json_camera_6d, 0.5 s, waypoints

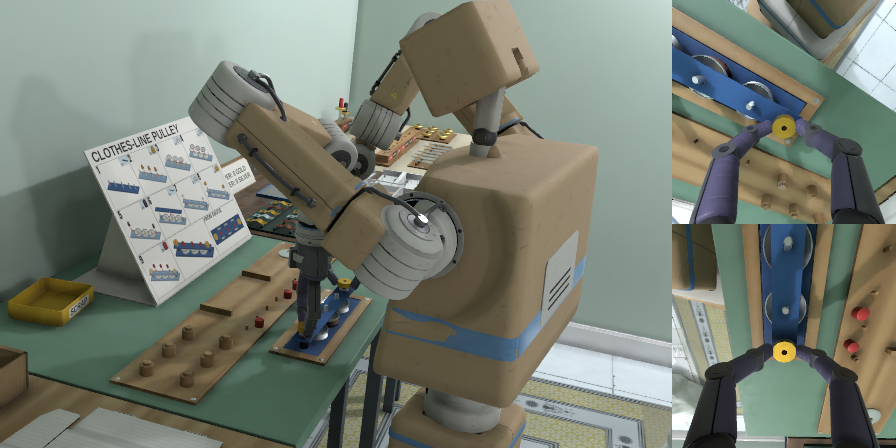R 18 106 1518, -9 94 32, -94 -19 28, 23, tips 0 -20 146, 0 20 146. L -50 165 1326, -9 94 32, 24 33 -91, 22, tips 0 20 146, 0 -19 147. Base. Camera 635, 9 -94 -32
{"right": {"position": [0.018, 0.106, 1.518], "rotation": [-0.326, 0.279, -0.903, -0.941, -0.186, 0.282], "gripper": 0.023, "thumb": [0.000, -0.020, 0.146], "index": [0.000, 0.020, 0.146]}, "left": {"position": [-0.050, 0.165, 1.326], "rotation": [0.967, 0.011, 0.255, 0.237, 0.332, -0.913], "gripper": 0.022, "thumb": [0.000, 0.020, 0.146], "index": [0.000, -0.019, 0.147]}, "base": [0.000, 0.000, 0.000]}

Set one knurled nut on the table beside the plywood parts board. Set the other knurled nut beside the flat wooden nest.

{"right": {"position": [0.017, 0.104, 1.518], "rotation": [-0.909, 0.058, -0.413, -0.407, -0.333, 0.850], "gripper": 0.032, "thumb": [0.000, -0.025, 0.146], "index": [0.000, 0.024, 0.146]}, "left": {"position": [-0.050, 0.163, 1.326], "rotation": [0.830, 0.253, -0.497, -0.550, 0.219, -0.806], "gripper": 0.034, "thumb": [0.000, 0.025, 0.146], "index": [0.000, -0.026, 0.147]}, "base": [0.000, 0.000, 0.000]}
